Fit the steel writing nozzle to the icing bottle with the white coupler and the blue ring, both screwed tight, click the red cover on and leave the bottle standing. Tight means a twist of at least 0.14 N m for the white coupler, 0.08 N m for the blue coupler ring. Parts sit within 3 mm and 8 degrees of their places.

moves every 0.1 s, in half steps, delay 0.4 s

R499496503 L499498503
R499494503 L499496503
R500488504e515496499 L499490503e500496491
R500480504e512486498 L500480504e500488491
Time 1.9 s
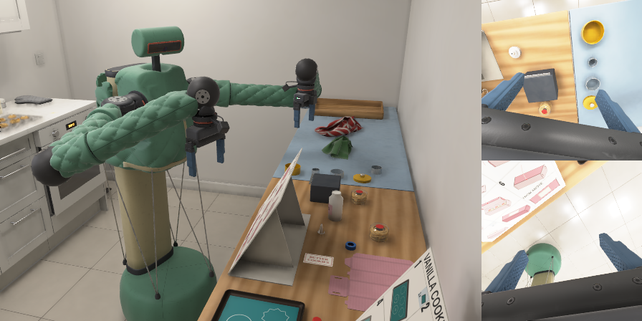C522 R474618526500600500440500420110e359615534 L563627660500600500560500580110e579624774

R500470504e513476500 L500472504e500480491
R497464504e513472500 L497466504e501474493
R499456503e515466499 L499458503e500464491
R499450503e515462499 L499450503e500460491
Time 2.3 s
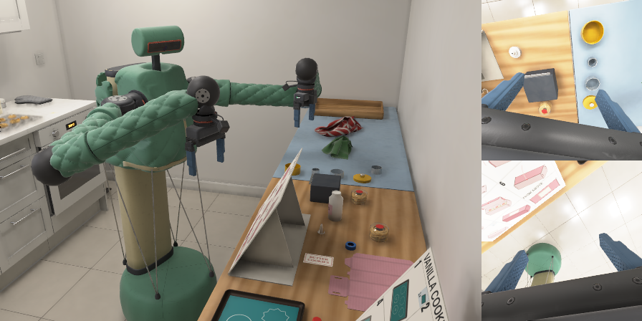C522 R474616525500600500440500420110e359613534 L563625660500600500560500580110e579623773

R500442504e518456499 L499442503e501454488
R500442504e517454498 L499444503e501454488
R499448503e515458499 L499450503e500460491
R499452503e515460499 L499452503e500460491
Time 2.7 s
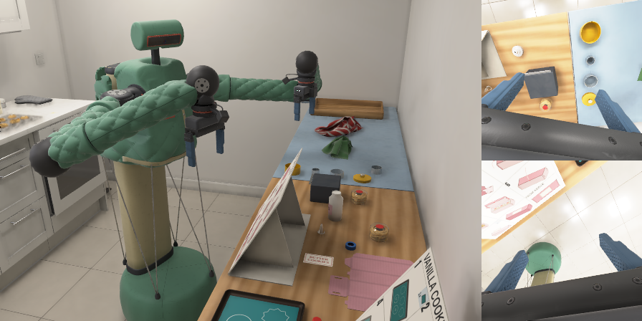C522 R474609525500600500440500420110e359608534 L563618660500600500560500580110e579617773

R500452504e515458499 L499454503e501460493
R500458504e515464499 L500460504e500466491
R499458503e515466499 L498460505e500468491
R499454503e515462499 L497454504e500462491
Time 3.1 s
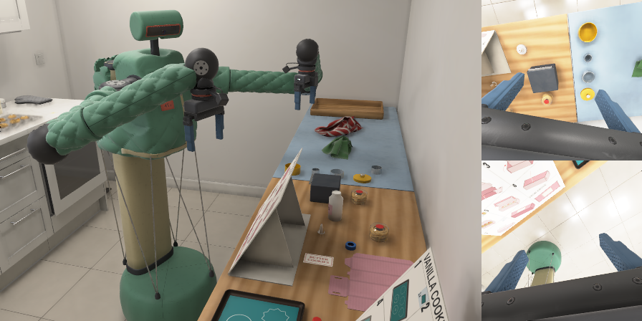C522 R474597525500600500440500420110e359596534 L563606660500600500560500580110e579605773

R500448504e515456499 L499450503e500456491
R498450505e515456499 L499450503e500458491
R498450505e515456499 L500450504e500458491
R499450503e515458499 L500450504e500458491
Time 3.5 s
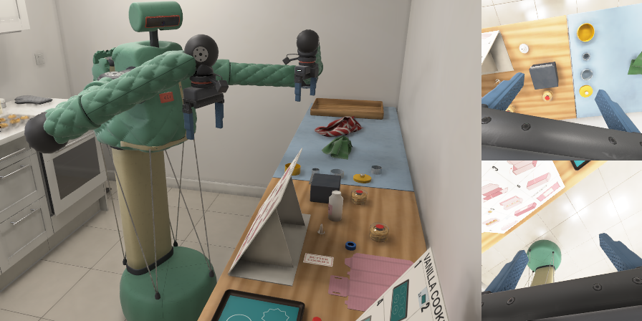C522 R474588525500600500440500420110e359587534 L563597660500600500560500580110e579596773

R499448503e517456498 L499450503e500458491
R500448504e517456498 L499450503e500456491
R500450504e515456499 L497450504e500458491
R500450504e515458499 L498450505e500460491
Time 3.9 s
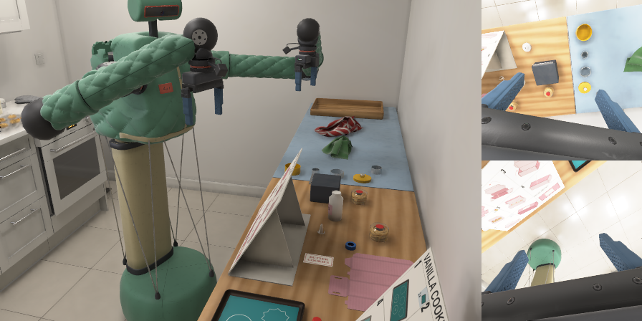C522 R474579525500600500440500420110e359577534 L563587660500600500560500580110e579586773

R497448504e515456499 L500452504e500458491
R497450504e515458499 L499452503e500458491
R500452504e517458498 L499452503e501458488
R500456504e518462499 L499456503e501464488
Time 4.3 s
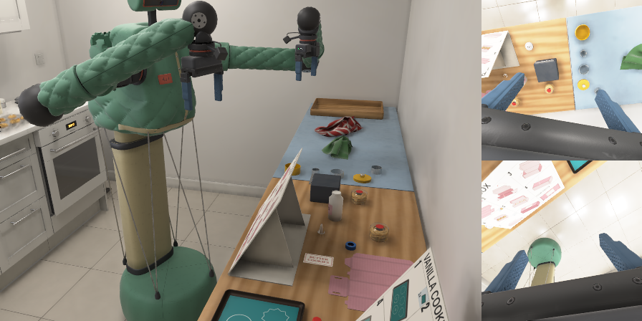C522 R474569525500600500440500420110e359567534 L563577660500600500560500580110e579576773

R500458504e518466499 L500460504e500468491
R499454503e517462498 L498456505e500462491
R500448504e517456498 L498450505e500456491
R498448505e517456498 L497450504e501458488
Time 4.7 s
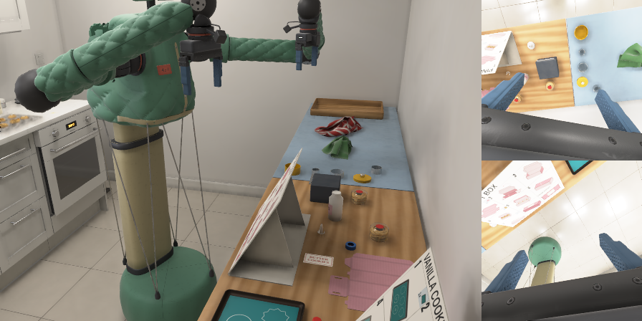C522 R474560525500600500440500420110e359560534 L563569660500600500560500580110e579568773

R498456505e517462498 L497456504e501464488
R499460503e517466498 L499460503e501468488
R499462503e518468499 L500462504e499470489
R500464504e515466499 L500466504e500468491
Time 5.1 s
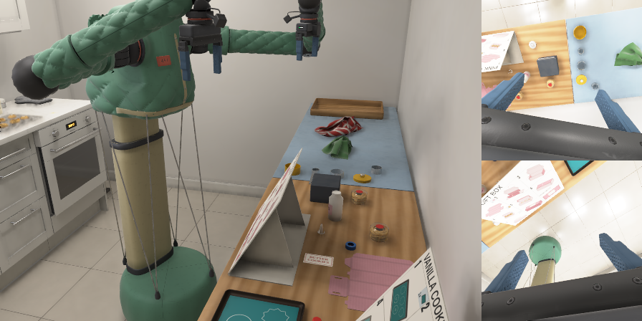C522 R474551525500600500440500420110e359550534 L563560660500600500560500580110e579559774

R500474504e515472499 L500474504e499474494
R498480505e515484499 L500484504e500486491
hold
L497498504
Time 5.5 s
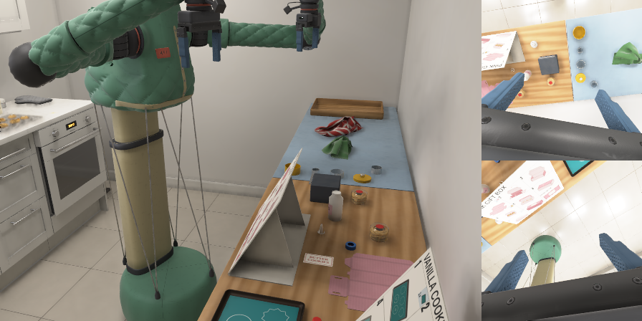C522 R474543525500600500440500420110e359542534 L563552660500600500560500580110e579551773

L499494503
hold
hold
hold
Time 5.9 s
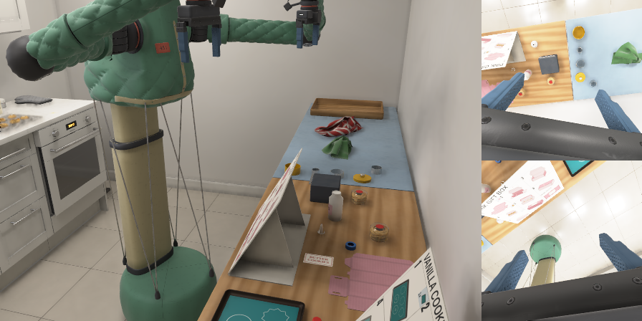C522 R474541526500600500440500420110e358538534 L563550660500600500560500580110e579547774

B502499503
B505497509
B509495516
B513493522
B517491527
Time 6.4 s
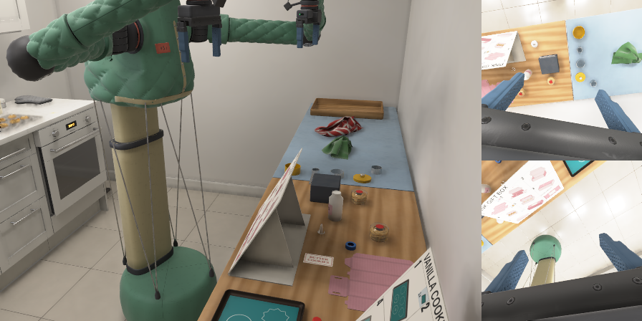C522 R474541525500600500440500420110e358538534 L563550660500600500560500580110e579547774

R503498501 B520490533
B523488539
B525487541
B528486546
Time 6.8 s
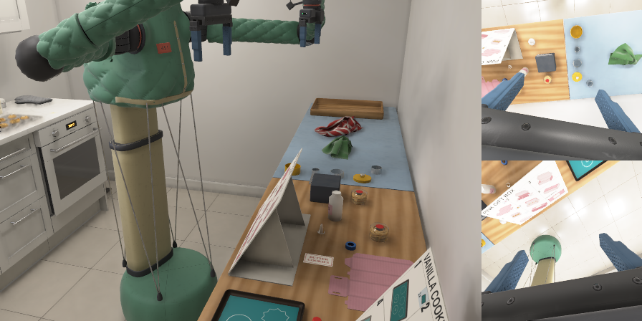C522 R484540526500600500443500418110e369538529 L567549664500600500557500582110e578547778

B530485549
B530485551
B530485551
B531484551
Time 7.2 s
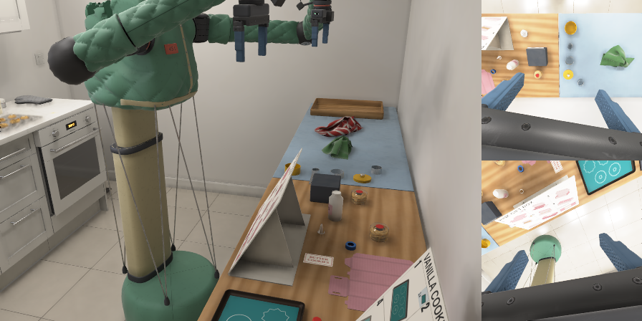C522 R510541527500600500452500412110e395538518 L578550673500600500548500588110e576547788

B530485549
B528486547
B526486544
B525487542
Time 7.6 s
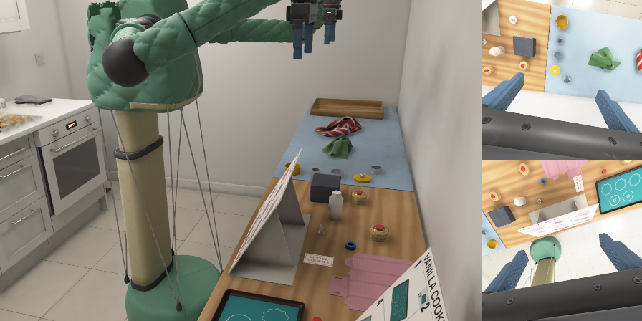C522 R545541534500600500466500406110e432538508 L591550688500600500534500594110e572547802

B522489537
B519490532
B515492526
B512494519
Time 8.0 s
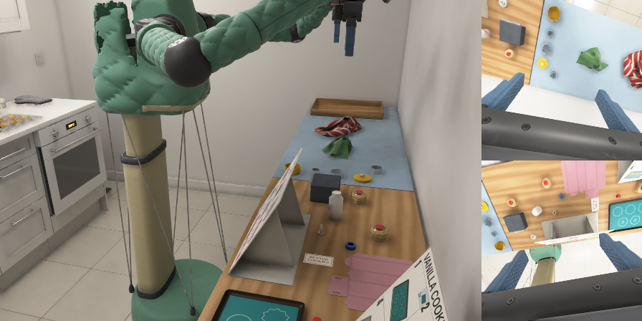C522 R577541545500600500479500402110e469538503 L601550704500600500521500598110e566547814

B508496513
B504498507
hold
hold
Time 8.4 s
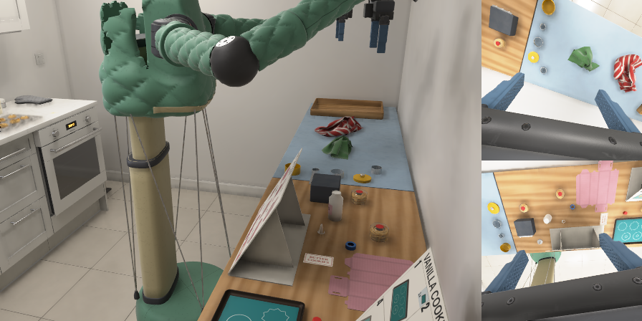C522 R599541556500600500490500401110e497538503 L607550717500600500511500599110e560547823

hold
hold
hold
R494508510e508496502 L499508494e504490495
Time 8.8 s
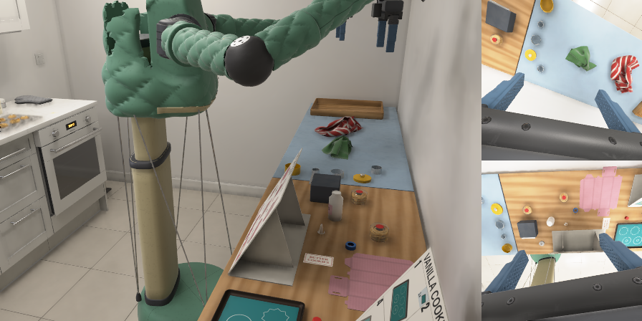C522 R603540558500600500491500400110e500538503 L607549719500600500509500600110e560547824

R484518517500500500460e494484497 L497520481501498502470e505474497
R468536529500500500460e482476492 L492536464501496506500e514458483
R458554541500500500460e482494492 L489552447499494512500e519450476
R451568549500500500466e485516492 L491566432500492516500e526446461
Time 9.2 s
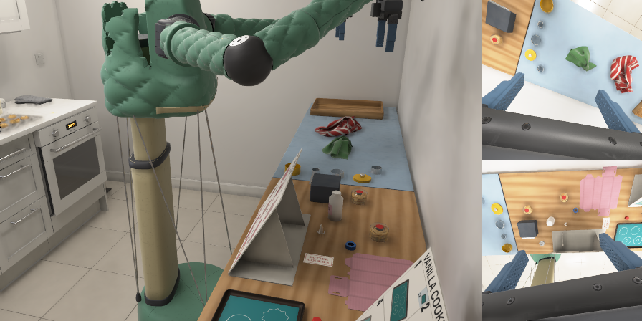C522 R603540558500600500491500400110e500538504 L607549719500600500509500600110e560547824

R450576554e490526494 L492574427501492518500e533454448
R451580556 L494576426499490519500e537488439
R451578556e501520502 L494576426499490519500e541524432
R449578557e495528498 L494578426499490519500e542544427
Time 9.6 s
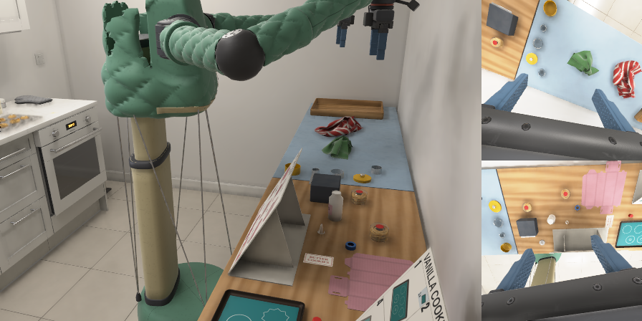C522 R597548563500600500491500400076e494534501 L606557712495600501507499600089e561538823

R449574557e495530498 L491574425499490519500
R448576555 L490572426498490517500
R446576556 L488572427496490518500
R446578556 L489578424497490520500
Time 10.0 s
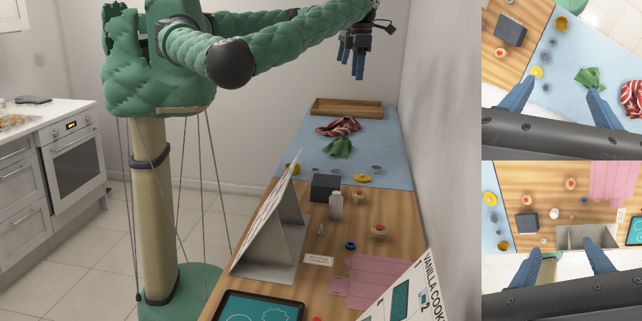C522 R586568575499600499491499400063e489540499 L605576693480598501499499600080e570536809

R450576554 L491574425498490517500
R448578555 L492574422498490517500
R448578555 L493572424496490518500
R450576554e516530509 L493574424496490518500
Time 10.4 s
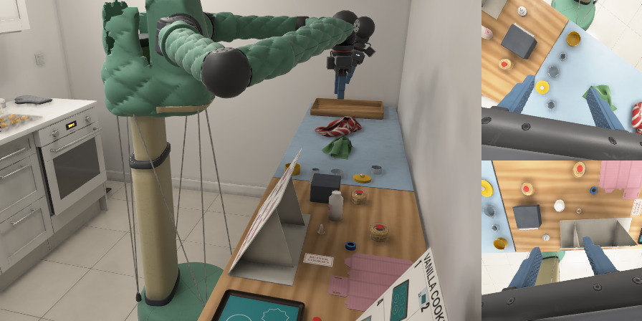C522 R576585586500600500491500400063e486546498 L604592677466594497492500600080e576546795

R449578557e519530510 L491574425496490518500
R450576554 L491572425496490518500
R451578552 L491570425493490517500
R454584550 L490572423493490517500
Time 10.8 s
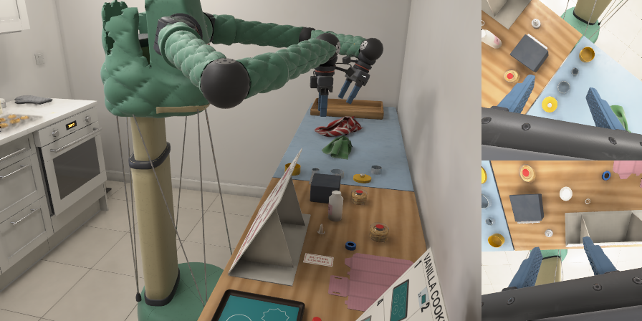C522 R566600596499600500491500400063e487551499 L603606663455589494485499599080e579556784

R458584545 L493572424495490516500
R461590542 L495574423496490518500e491558403
R467592536 L493572424493490517500e488556402
R471598531 L493572424493490517500
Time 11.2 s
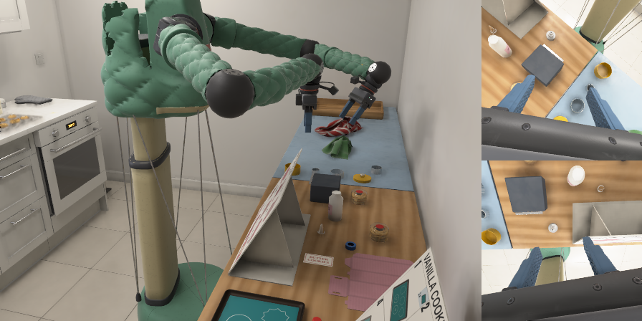C522 R555619608499600500491500400063e490560501 L602624644443581487477500597080e579572764

R476600527 L492572422493490517500
R482602521 L494572421493490517500
R485602515e508544519 L494572421492490515500
R490602510e507542517 L492574422492490515500
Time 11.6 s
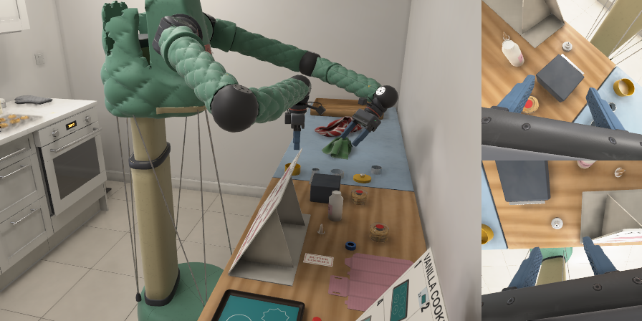C522 R549637615499600500491500400063e492567504 L601638629434573481472499596080e578581751

R494598506e502544517 L491572425492490515500
R496584505e495548516 L488572427492490515500
R497566504e494540515 L484568432493492513500
R497544504 L475558445496494509500
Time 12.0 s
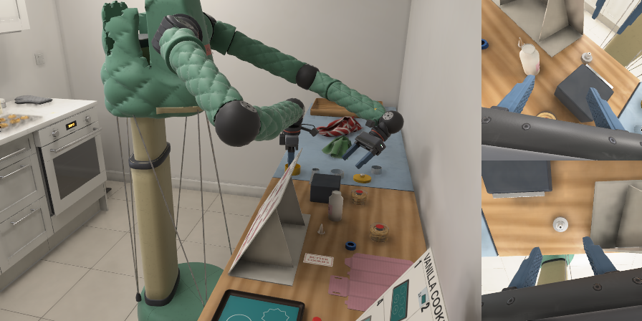C522 R545659619499600500491500400063e493578508 L601654612427563473465499594080e573593732

R499524503 L473542462
R497510504 L475528479
L480514493499500498500
L489504501
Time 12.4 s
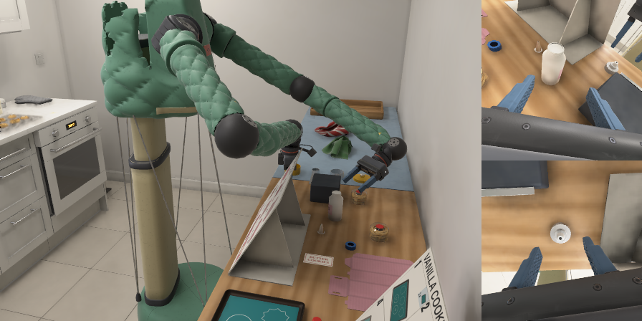C522 R544678619499600500491500400063e493587511 L599670596422552465459500591080e563601708

hold
L496496502
hold
hold
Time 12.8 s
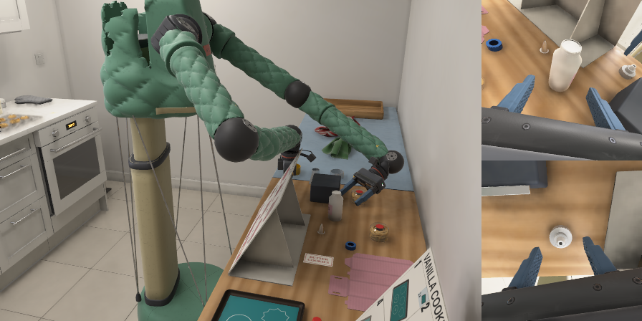C522 R544681619499600500491500400063e493589512 L594678590421550464458499591080e558604699

hold
hold
R498496505
R498494505
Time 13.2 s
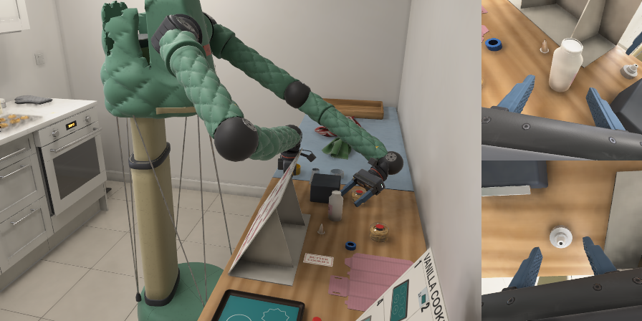C522 R544681619499600500491500400063e492589511 L594678589421550464458500591080e558604698

hold
R497496504
hold
hold
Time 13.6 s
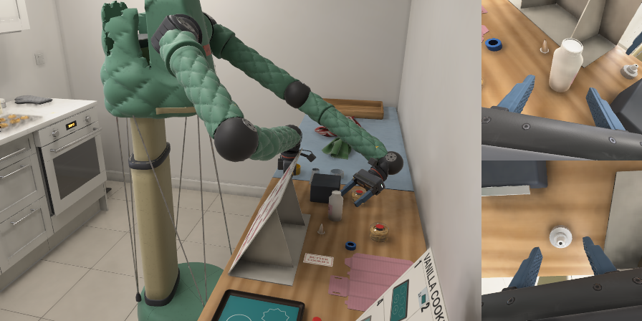C522 R544681620499600500491500400063e493589512 L594678589421550464458500591080e558604699

R497508504 L488502502
R496518505 L477510499
R496532505499500498500 L465518494
R496540502 L460524490
R496542502 L457530487
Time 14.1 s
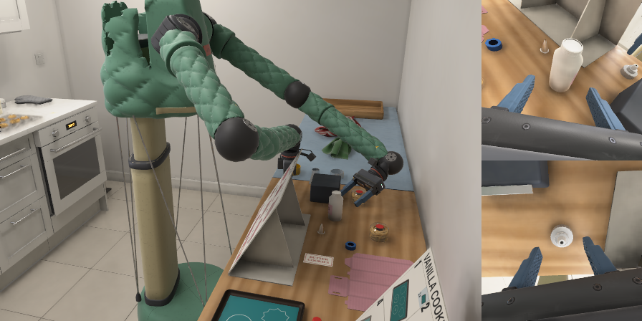C522 R544681620499600500491500400063e493589512 L594678589421550464458500591080e558604698

R496534502 L457528484
R496524502 L459524488
R498512501 L465520489
R499504503 L475512495
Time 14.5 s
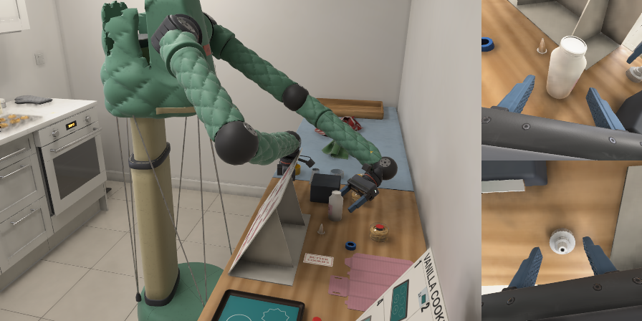C522 R544690620500600500491500400063e493593514 L587684586421550464458500591080e555608698

R499500503 L483506498
L489502501
hold
hold
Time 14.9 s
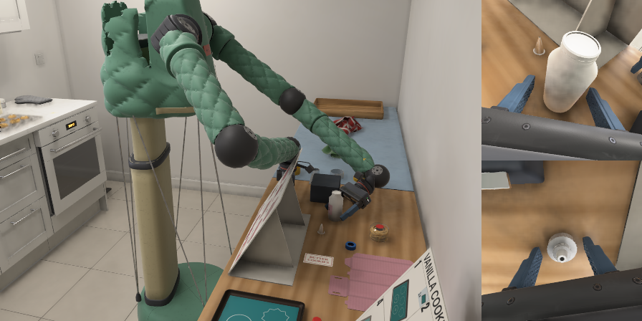C522 R544693620500600500491500400063e493595514 L581689583421550464458500591080e553611697

R498496501500500500472 L497494504499500498463
hold
hold
hold
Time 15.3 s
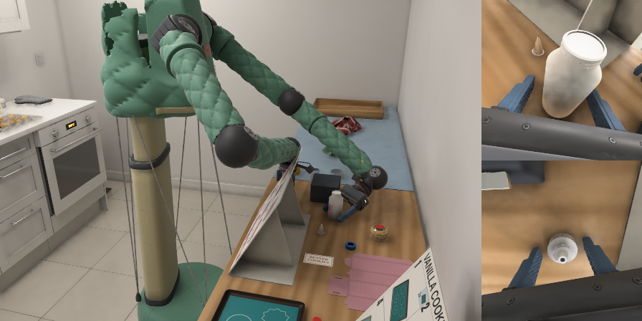C522 R544694620500600500491500400063e493595514 L579690583421550464458500591080e552612697

hold
hold
hold
R499498503500500500490 L496496505500500500490
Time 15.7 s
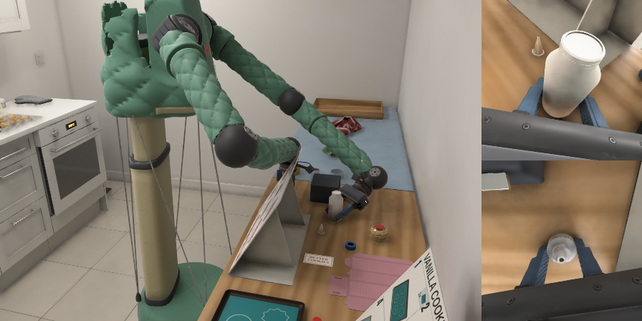C522 R544694620500600500491500400041e493595514 L579690583422551464458500591049e552612697

hold
hold
R496498502
hold
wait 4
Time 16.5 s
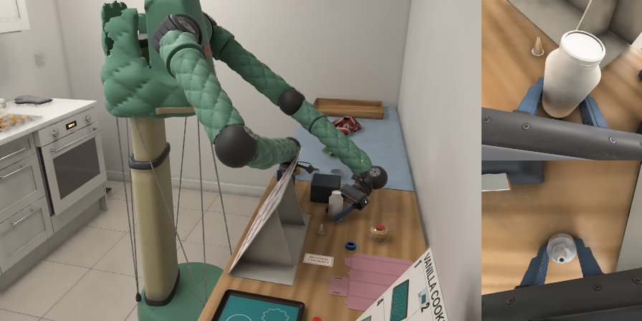C522 R544694620500600500491500400041e493595514 L579690583422551464458500591049e552612697

hold
R498498501
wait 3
R498486501
R499470503500498500500
R501446502500492500500
R506424499500484500500
R518410495500476500500
R532406492500470500500
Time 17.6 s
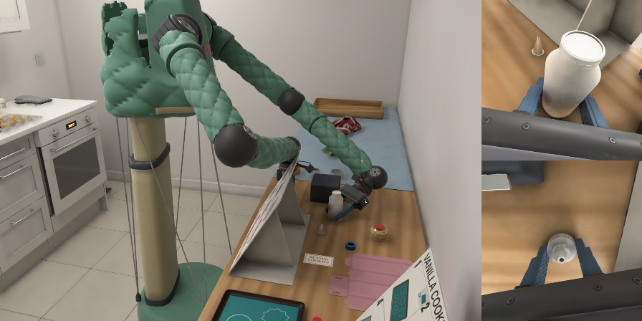C522 R544692620500600500491500400041e492594514 L579690583422551464458500591049e552612697

R549412485500466500500
R562422480498466501500
R570430474498466501500
R573436467500466500500e522452495 L497496504
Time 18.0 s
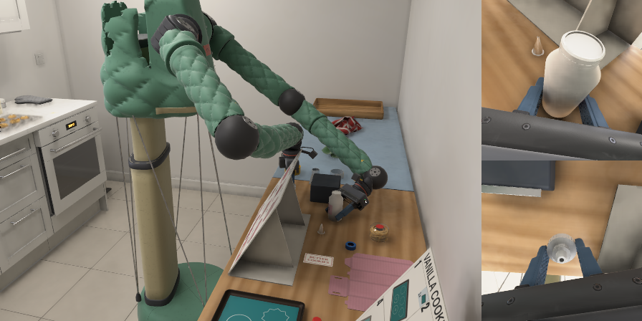C522 R547676619500600500505500400041e493587511 L579690583422551464458500591049e552612697

R576444459500466500500
R575452450499468498500
R572468443499476498500
R568480436499486498500
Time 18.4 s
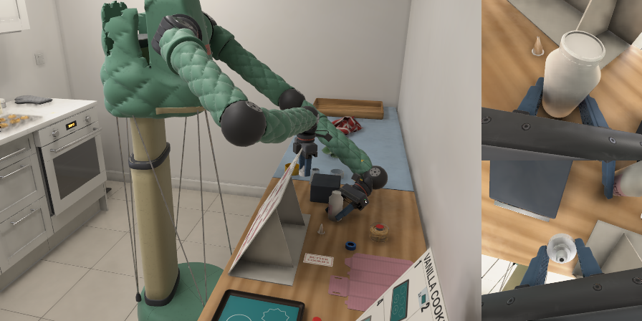C522 R560661614500600500530500405041e497578509 L579690583422551464458500591049e552612697

R559502429500494500500
R551520429
R536534444
R523538463
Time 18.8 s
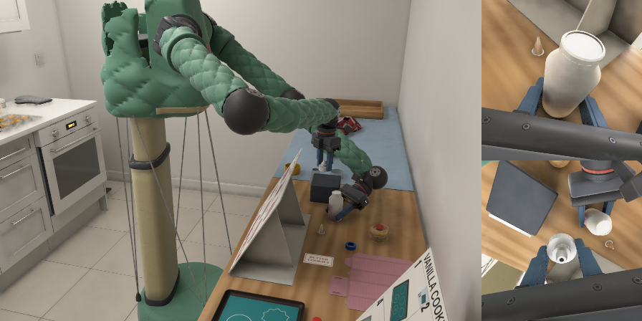C522 R577652602500600500549500413041e499569507 L579690583422551464458500591049e552612697

R510534481
R502522495
R498510501
R497500504
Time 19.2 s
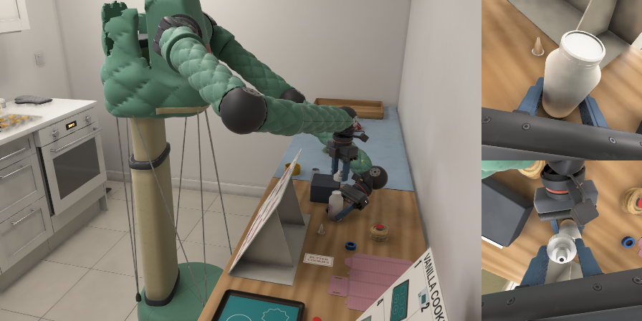C522 R586658589500600501550501413041e497568506 L579690583422551464458500591049e552612698

hold
hold
hold
hold
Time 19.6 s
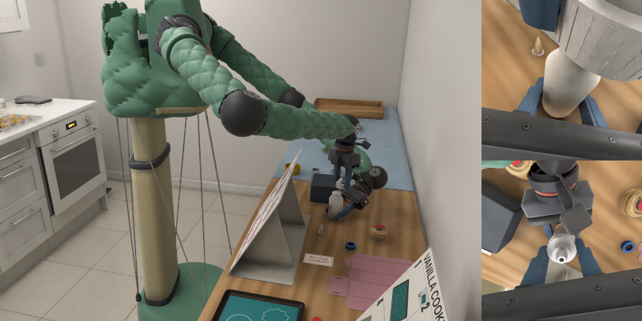C522 R587662587500600500550500413041e497570507 L579690583422551464458500591049e552612698

hold
R499494503
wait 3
R493498499
R486502496
R480506493
R477510492
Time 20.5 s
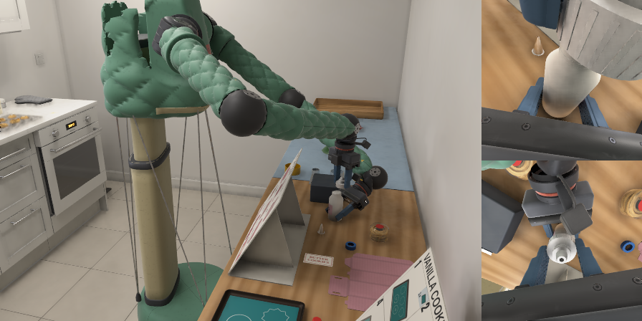C522 R588662587500600500550500413041e497570507 L579690583422551464458500591049e552612698

R480514493
R488518495
R495518498
R497514504
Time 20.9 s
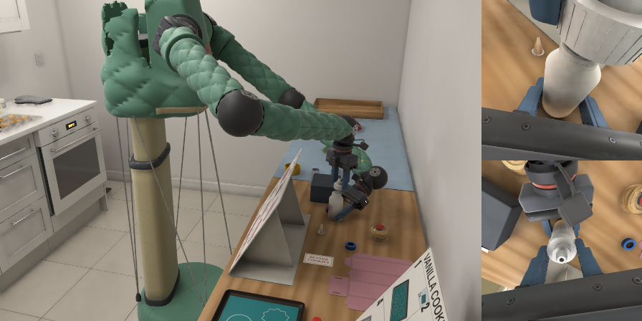C522 R585663586500600500550500413041e495570506 L579690583422551464458500591049e552612698

R498508505
R499502503
hold
hold
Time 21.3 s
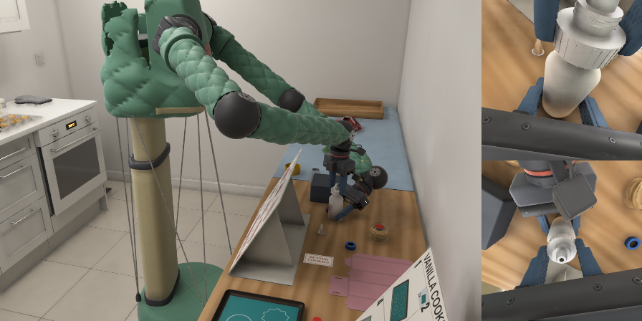C522 R583668584500600500550500413041e493571505 L579690583422551464458500591049e552612698

R499500503500542500500
R497500504500586500500e506512506
R497500504500606500500
R497500504500608500500
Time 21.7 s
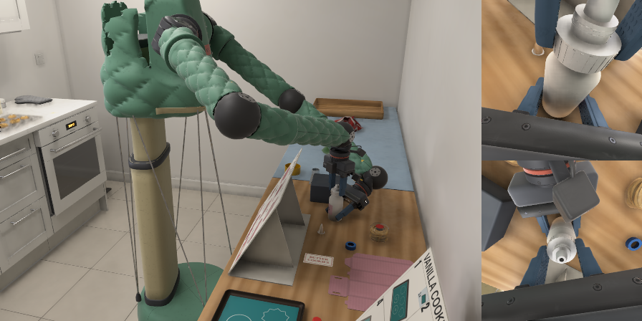C522 R583668585500600500550500413041e494571505 L579690583422551464458500591049e552612697

R497500504500610500500
R499500503500606500500
R499500503500606500500
R499500503500606500500
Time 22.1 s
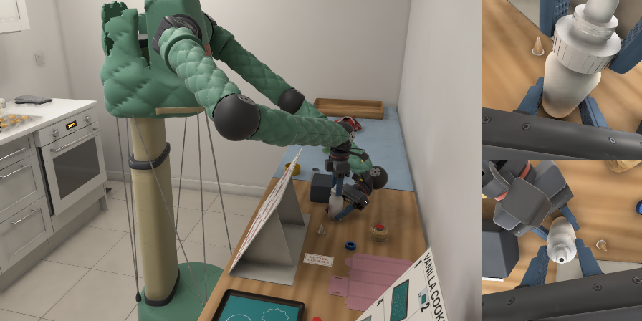C522 R583668585500600500483500401041e493573506 L579690583422551464458500591049e552612697

R497500504500608500500e502518508
R497500504500610500500
R497500504500610500500
R497500504500608500500
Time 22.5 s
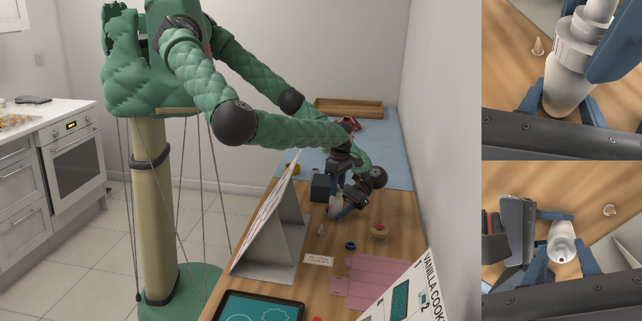C522 R583668585500600500426500433041e492576506 L579690583422550464458500591049e552612697

R496500502500608500500
R496500502500608500500
R496500502500608500500e502520508
R497500504500608500500
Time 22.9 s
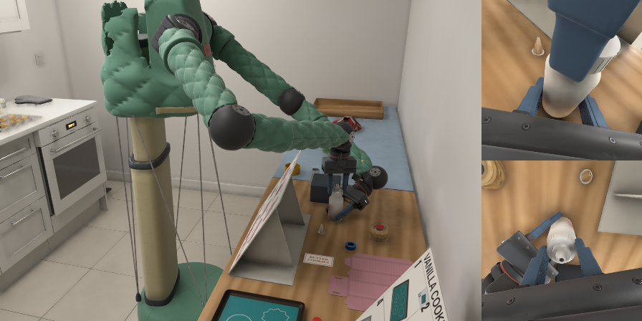C522 R583668585500600500401500515041e490580507 L579690583422551464458500591049e552612697

R497500504500610500500
R497500504500610500500
R496500502500606500500
R496500502500608500500
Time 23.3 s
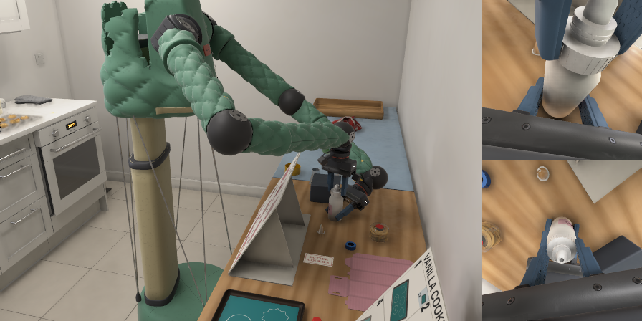C522 R583669585500600500432500573041e488582507 L579690583422551464458500591049e552612697

R497500504500608500500e501522511
R497500504500608500500
R497500504500606500500
R497500504500608500500
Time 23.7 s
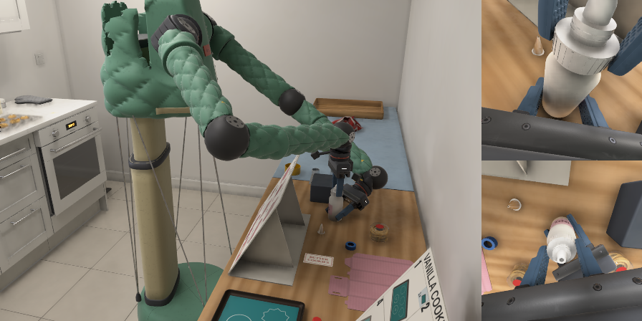C522 R583669585500600500514500599041e486588508 L579690583422551464458500591049e552612698

R497502504500610500500
R497502504500606500500e497524511
R497502504500608500500
R497502504500606500500
